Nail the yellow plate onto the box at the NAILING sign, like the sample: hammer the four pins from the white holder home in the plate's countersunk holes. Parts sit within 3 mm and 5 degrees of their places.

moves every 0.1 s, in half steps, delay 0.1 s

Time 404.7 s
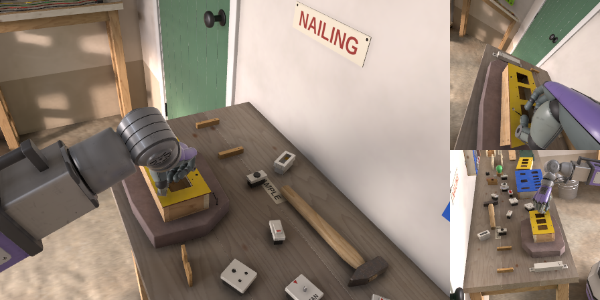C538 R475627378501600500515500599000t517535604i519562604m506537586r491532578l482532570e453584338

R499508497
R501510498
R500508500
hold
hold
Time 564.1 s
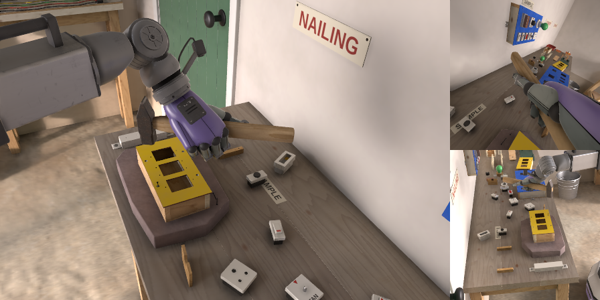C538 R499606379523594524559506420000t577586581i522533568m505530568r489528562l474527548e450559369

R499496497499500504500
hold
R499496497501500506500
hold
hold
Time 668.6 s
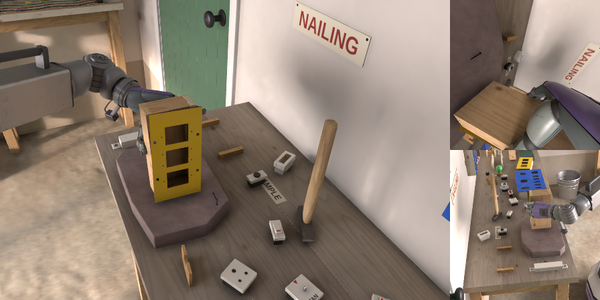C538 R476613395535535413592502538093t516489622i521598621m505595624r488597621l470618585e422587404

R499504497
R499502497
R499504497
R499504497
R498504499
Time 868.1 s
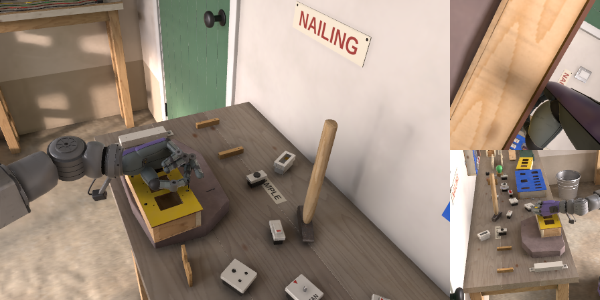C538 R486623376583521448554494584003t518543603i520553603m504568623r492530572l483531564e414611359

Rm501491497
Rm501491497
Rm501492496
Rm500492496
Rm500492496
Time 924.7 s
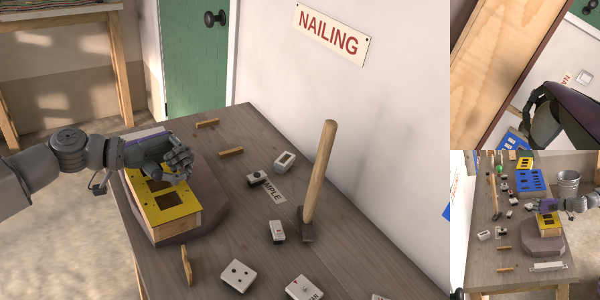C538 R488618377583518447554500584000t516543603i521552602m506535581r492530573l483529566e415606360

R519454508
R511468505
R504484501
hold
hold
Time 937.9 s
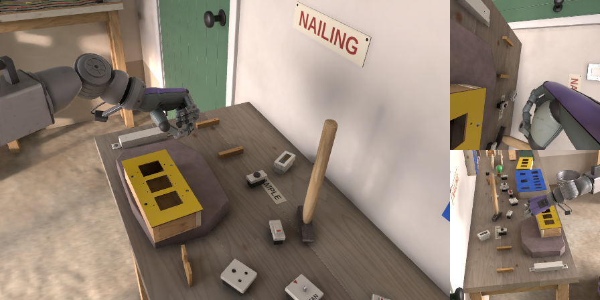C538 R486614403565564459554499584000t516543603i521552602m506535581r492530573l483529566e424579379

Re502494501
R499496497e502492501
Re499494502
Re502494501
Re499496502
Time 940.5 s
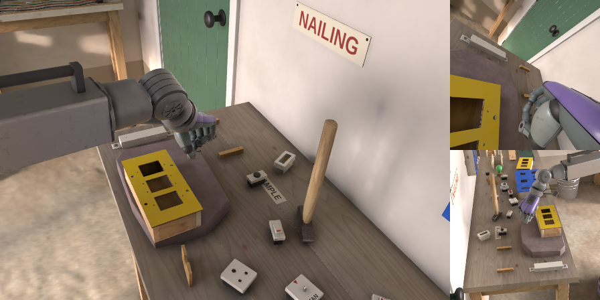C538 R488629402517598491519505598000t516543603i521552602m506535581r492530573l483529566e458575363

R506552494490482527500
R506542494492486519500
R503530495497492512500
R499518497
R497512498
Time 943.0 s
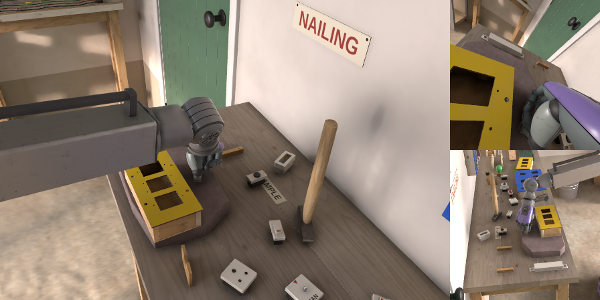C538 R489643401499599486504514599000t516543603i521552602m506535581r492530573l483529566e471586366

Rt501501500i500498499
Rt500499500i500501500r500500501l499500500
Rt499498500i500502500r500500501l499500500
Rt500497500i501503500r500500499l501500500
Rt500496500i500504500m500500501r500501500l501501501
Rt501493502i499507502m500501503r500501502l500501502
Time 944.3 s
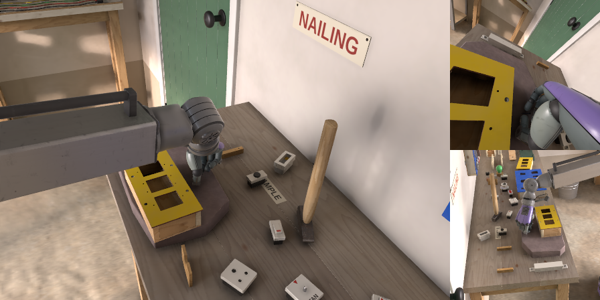C538 R488643401499599486504514599000t517535604i519560604m506536587r491531578l482531568e471586366

Ri499501501
Rl500501501
Rl500501501
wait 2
R499498497
R499496497i499502501
R499494497
R499492497
hold
R498492499i500499499
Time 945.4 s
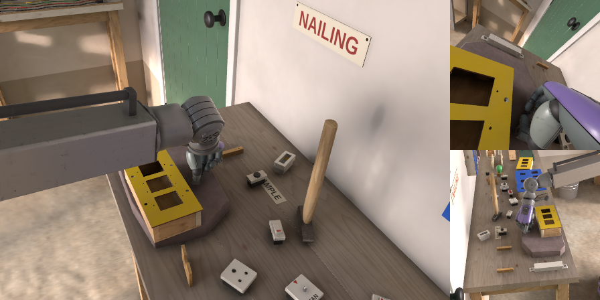C538 R489642401500599486504514599000t518535604i518561605m506536587r491531579l482532570e471585366

hold
hold
R499498497
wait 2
R499492497
R499486497
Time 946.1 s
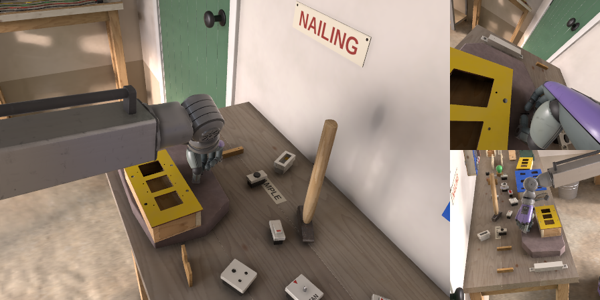C538 R489642401499599486504514599000t518535604i519560604m506536587r491531579l482532570e471585366

R499482497
R498484496
R498488499
hold
hold
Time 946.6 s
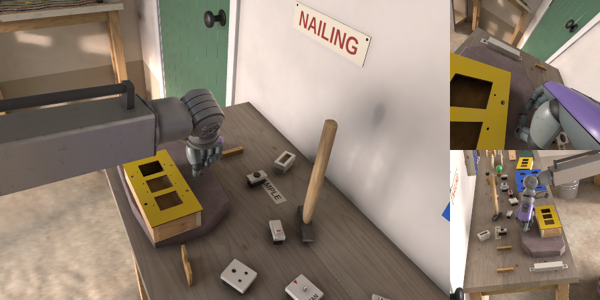C538 R489639401499599486504514599000t518535604i519560604m506536587r491531579l482532570e471582366

hold
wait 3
R499498497500494500500
R501498498500486500500
R502498501500478500500
R503500502500470500500
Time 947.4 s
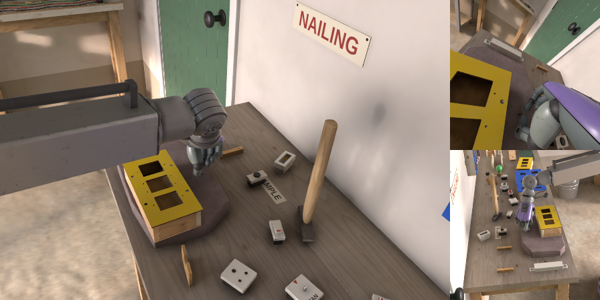C538 R489639401500599486498514599000t518535604i519560604m506536587r491531579l482532570e472582366

R505500503500466500500
R505500503500466500500
R502500504500466500500
R502500504500466500500
R503498502500472500500
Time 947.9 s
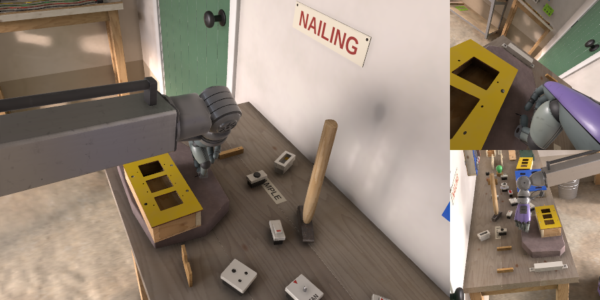C538 R490640403504599487470514594000t518535604i519560604m506536587r491531579l482532570e478583369

R502498501502480501500
hold
R499498497499496502500
hold
R501498498500500500500
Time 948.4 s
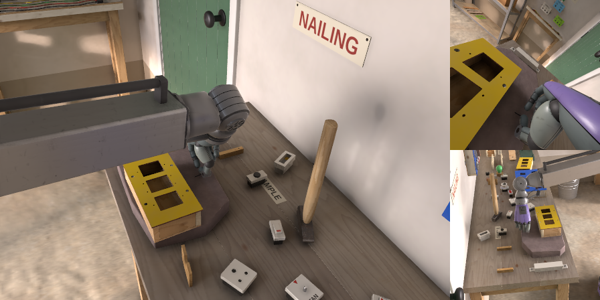C538 R490640403505599487458514590000t518535604i519560604m506536587r491531579l482532570e482583372

hold
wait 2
R499502497
R498506499500498500500
R498508499500496500500
R498508499500496500500
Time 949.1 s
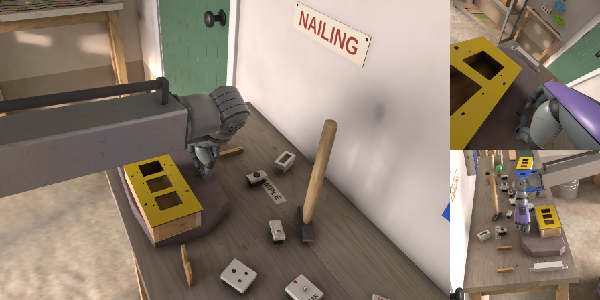C538 R491641403505599487458514590000t518535604i519560604m506536587r491531579l482532570e482584372

R499504497500496500500
hold
hold
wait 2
R499502497
R499504497
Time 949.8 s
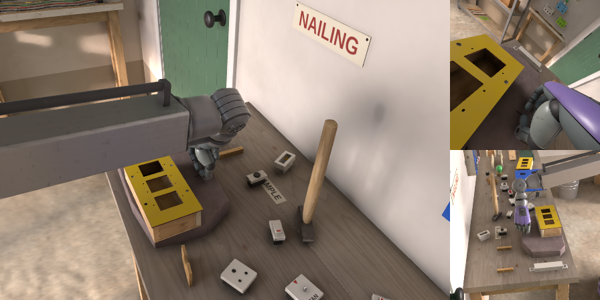C538 R491642403506599487456514589000t518535604i519560604m506536587r491531579l482532570e483585372

R498506499
R498504499
hold
hold
hold
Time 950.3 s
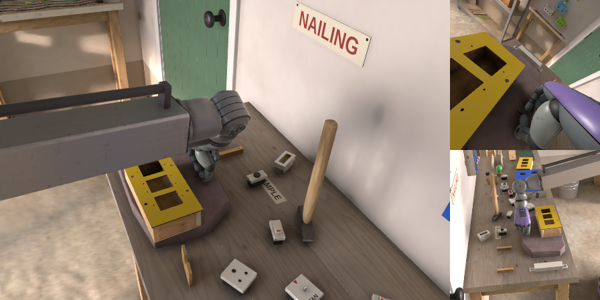C538 R491643404506599488456514589000t518535604i519559604m506536587r491531579l482532570e483586373

Ri500501502
hold
R499502497i500502502
Ri499502502
R499502494
R499500494i499503502
hold
R499502497i499503502
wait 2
Rt500503500i500499501
Rt500503499i500498500m500500499r500500499
Rt500507496i501494497m500499496r500499496l501499497
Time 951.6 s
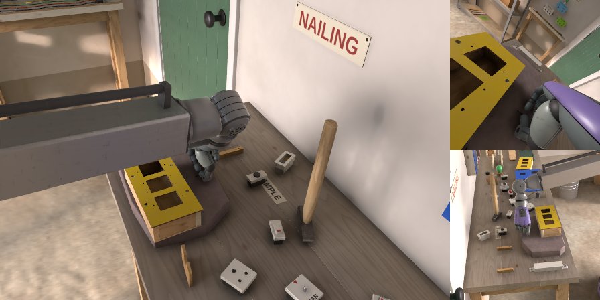C538 R490643404506599488456514589000t518536604i519559603m506536587r491531579l482532570e483586373

Rt501510494i502491495m500498496l501499496
Rt501508496m500498496r500499496
Rt499497502i499504503m500501503r500501502l500501502
R499498497m500501503
R499500497t500496503
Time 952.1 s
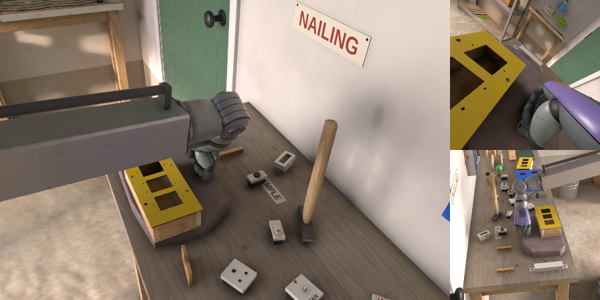C538 R491644404506599487456514589000t518541601i520555602m506535584r492531577l483532568e483587373

R499502497t500497503i499503502m500501502l500500502
Ri499504502
R499502497
Ri499505503
hold
Ri499505504
Ri499506504
Rt500501501i500501503
Rt500504500i500497500
hold
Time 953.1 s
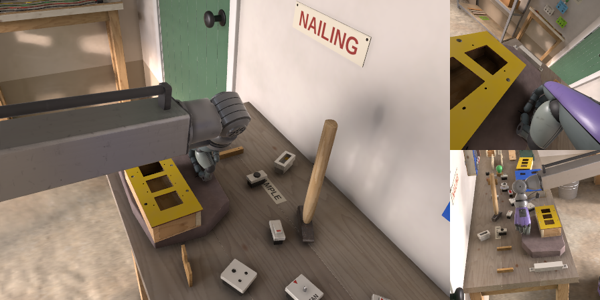C538 R491643403506599488456514589000t518539604i520556603m506536587r492532579l482532570e483587372

Rt500504500i500497500
hold
hold
R498502499t500498500
Rt501500498i501497498m500500499r500499498
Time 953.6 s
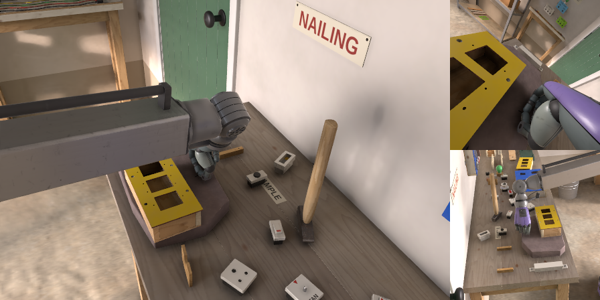C538 R491643403506599488456514589000t517542604i520554603m506536587r492532579l482532570e483587372

Rt501503497i501495497m500498496r500499496l501499497
R499500497t501506497i501494497
Ri501495497m500498496r500499496l502499496
R499500497t501504499i501497498m500498496r500499496l502499496
Rm500498496r500499496
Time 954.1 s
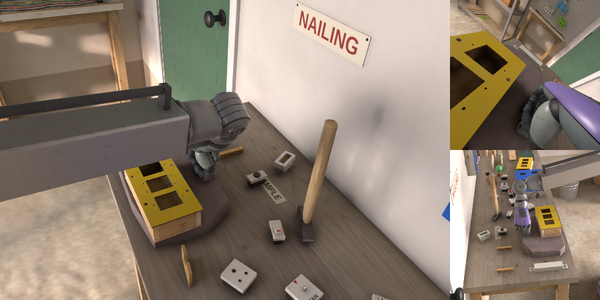C538 R491644403506599487456514589000t518541603i521551602m506534582r492530575l483531566e483587372

Rm500499496r500499496l500500498
R499502497i500497498m500499496r500499496l500500498
Rt501504499i500496498r500499496
Rt501504499m500500496r500499496l501500498
Rt501505498i500496497r500499496l501500498
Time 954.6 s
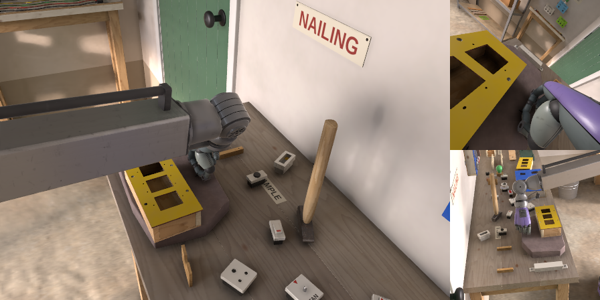C538 R491644403506599487456514589000t518542602i521551601m506532577r492529570l483530562e483587372

Rm501500496r500499496l501500498
hold
Rm500500497r500500497l500501498
hold
hold
Rm500500498r500500497
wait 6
R498498499t501506498i501495497m500500503r499501500l501500502
R498498499501502498500m500500505r499501502l501500504
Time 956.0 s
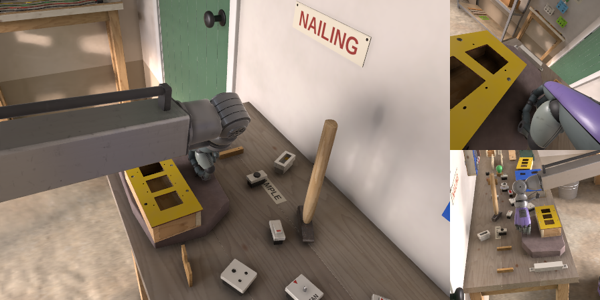C538 R491644403506599487456514589000t517542602i521551601m507533570r492528564l483531557e483587372

Rt501505498i501496497m500501506r499501503l501500505
Rt501503499i501497498m500501506r500501504l500500505
Rm500501505r500501503l500500505
Rm500501504r500501503l500501505
hold
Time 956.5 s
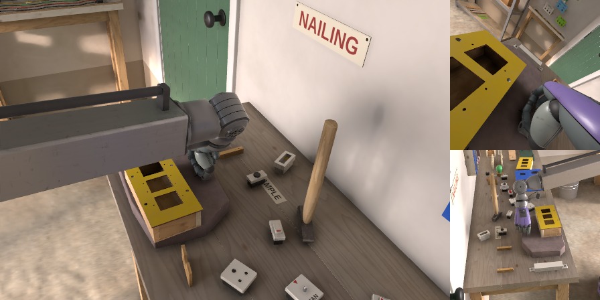C538 R491644403506599488457514589000t517542602i521551602m507533577r492530570l483531562e482587372

Rm500501502
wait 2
R499494497
R499490497
R499488497
R498488499500498500500m500500501
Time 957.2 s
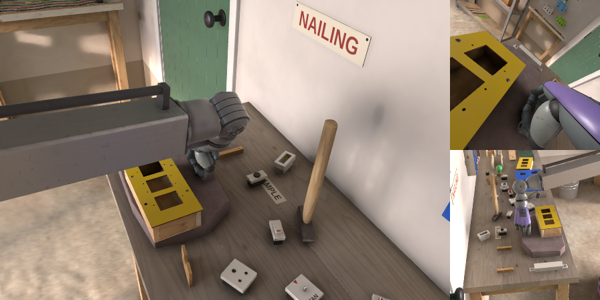C538 R491643403506599488457514589000t517542603i521551602m507534580r492530572l482531565e482586372

Rr499500500
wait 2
Rl501500501
hold
R499496497
Rr500500499
hold
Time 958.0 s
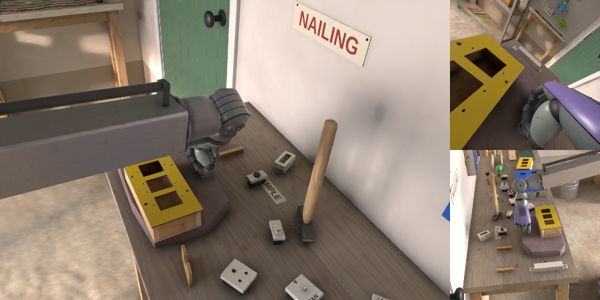C538 R491642403506599488456514589000t517542603i521551602m507534581r491530573l482531565e482585372

R499498497
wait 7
R499492497
R499486497
R499480497
R499482497
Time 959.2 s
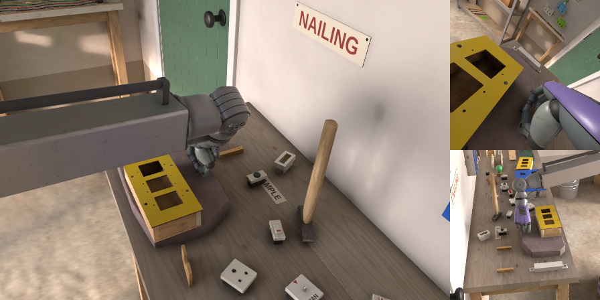C538 R491640403506599488456514589000t517542603i521551602m507534581r491530573l482531565e482584372

R498486499
hold
hold
R499498497
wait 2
Rm499499504
Rm499503508
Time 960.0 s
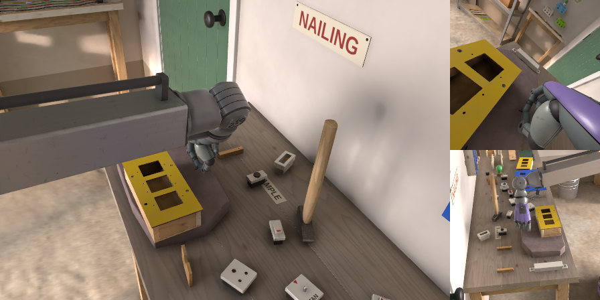C538 R491639403506599488456514589000t517542603i521551602m507534581r491530573l482531565e482582372

Rm499503508
Rm500503507
Rm500502506
Rm500501505
Rm500501505
Rm500501505
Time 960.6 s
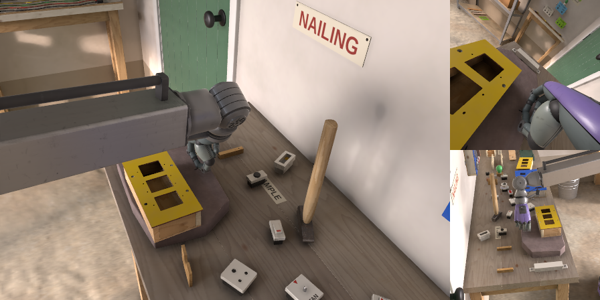C538 R491639403506599488456514589000t518542603i521551602m506537592r491530573l482531565e482582372

Rm500502505
Rm500502505
Rm500502505
Rm500502505
Rm499502505
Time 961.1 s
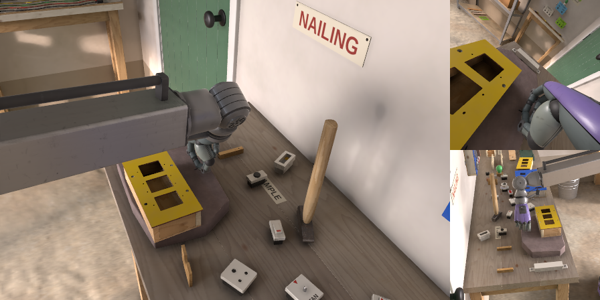C538 R491639403506599488456514589000t518542603i521551602m506537595r491530573l482531565e482582372

Rm499500504
Rm500502505
Rm500503505
Rm500503506
hold
Rm500503505
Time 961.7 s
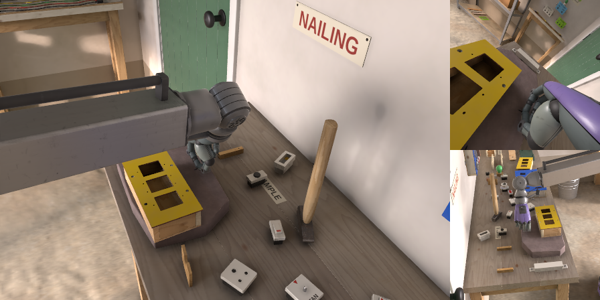C538 R491639403506599488456514589000t518542603i521551602m506538600r491530573l482531565e482582372

Rm500503505
Rm500503505
Rm499503505
Rm499503505
Rm499503504
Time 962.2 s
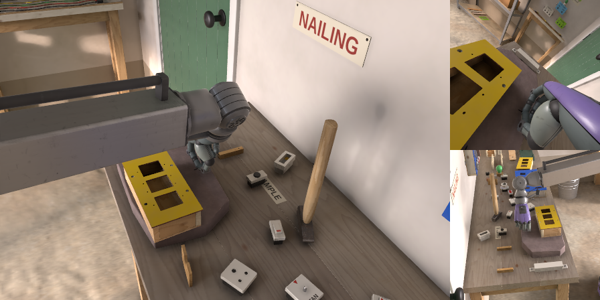C538 R491639403506599488456514589000t518542603i521551602m505541607r491530573l482531565e482582372

Rm500503504
Rm500503504
Rm500502504
Rm500502503
Rm500502503
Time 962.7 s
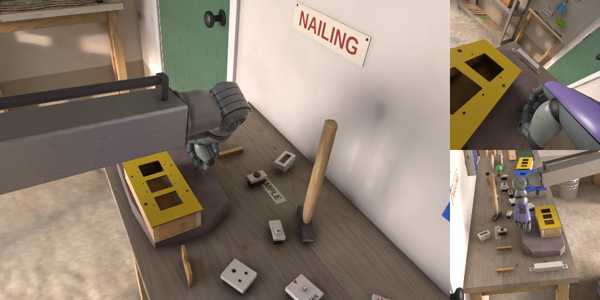C538 R491639403506599488456514589000t518542603i521551602m505546614r491530573l482531565e482582372

Rm500503503
Rm500503503
Rm500503503
Rm500502503
Rm499502503
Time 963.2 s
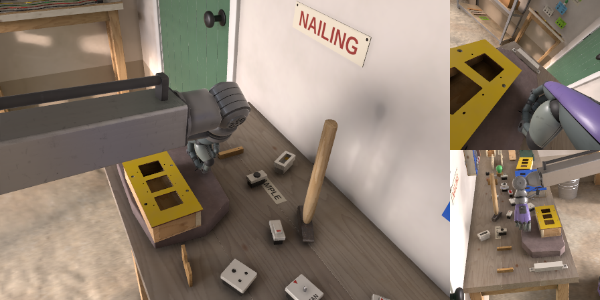C538 R491639403506599488456514589000t518543603i521551602m505550618r491530573l482531565e482582372

hold
hold
hold
Rm501494496
hold
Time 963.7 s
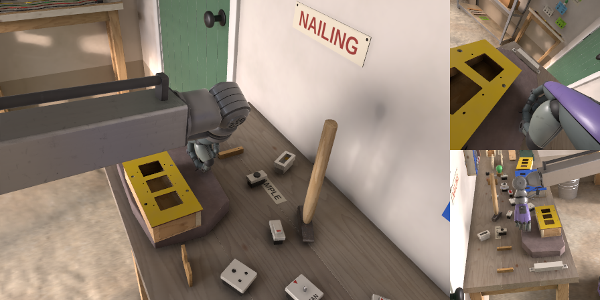C538 R491639403506599488456514589000t517543603i521551602m504551621r491530573l482531565e482582372

Rm501495496
Rm500497496
Rm500497497
Rm500497497
hold
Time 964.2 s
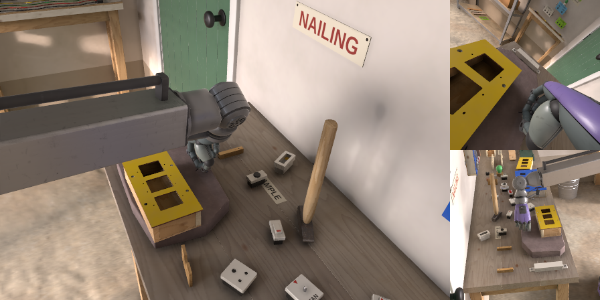C538 R491639403506599488456514589000t517543602i521551602m505543614r491530573l482531565e482582372

hold
Rm500500499
hold
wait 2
Rm500491492
Rm500490491
